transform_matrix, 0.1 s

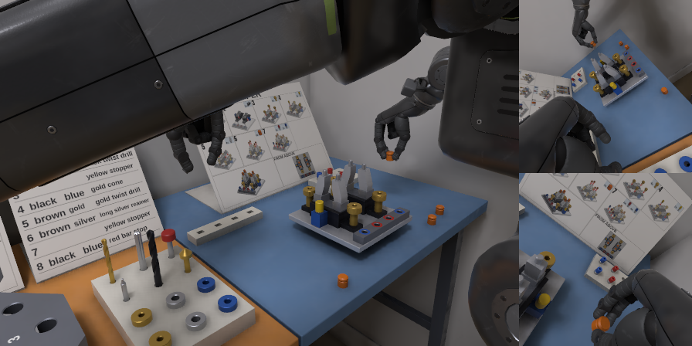R 455 -223 143, 0 -1 -100, 99 17 0, 9, tips 15 33 124, 23 58 126, 5 57 125, -10 42 57, -22 42 51. L 360 263 251, 0 1 -100, -26 96 1, 14, tips 15 -26 124, 15 -67 126, 6 -43 74, -10 -40 66, -21 -39 59. Base. Camera -147 421 425, 84 -42 -36, -46 -89 -4
right matrix: -0.171 0.985 -0.003 0.455 0.985 0.171 -0.006 -0.223 -0.006 -0.004 -1.000 0.143; gripper: 0.009; thumb: 0.015 0.033 0.124; index: 0.023 0.058 0.126; middle: 0.005 0.057 0.125; ring: -0.010 0.042 0.057; little: -0.022 0.042 0.051
left matrix: -0.965 -0.264 0.001 0.360 -0.264 0.965 0.006 0.263 -0.003 0.006 -1.000 0.251; gripper: 0.014; thumb: 0.015 -0.026 0.124; index: 0.015 -0.067 0.126; middle: 0.006 -0.043 0.074; ring: -0.010 -0.040 0.066; little: -0.021 -0.039 0.059
base: 0.000 0.000 0.000

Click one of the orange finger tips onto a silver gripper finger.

right matrix: -0.479 0.878 0.000 0.458 0.878 0.479 -0.006 -0.166 -0.005 -0.003 -1.000 0.170; gripper: 0.000; thumb: 0.017 0.054 0.116; index: 0.021 0.046 0.121; middle: 0.006 0.048 0.120; little: -0.021 0.041 0.052
left matrix: -0.965 -0.264 0.001 0.361 -0.264 0.965 0.004 0.263 -0.002 0.004 -1.000 0.251; index: 0.014 -0.066 0.126
